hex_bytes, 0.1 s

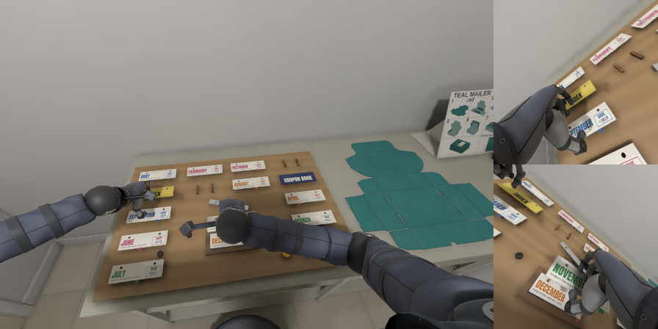R -61 592 293, -2 100 0, -13 0 99, 25, tips 16 19 107, 16 75 107, 6 44 69, -10 41 62, -22 39 56. L -346 607 370, 0 100 1, 13 0 -99, 37, tips 15 -11 113, 15 -83 114, 6 -43 74, -10 -40 66, -22 -39 59. Base. Camera 1550, 0 73 68, 100 0 0

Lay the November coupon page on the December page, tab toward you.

80F7DF83C800800800C0A8008008008008008008008008008008008008008008008008008008008008009D9800800800800800800800800800800800800800800800800800800
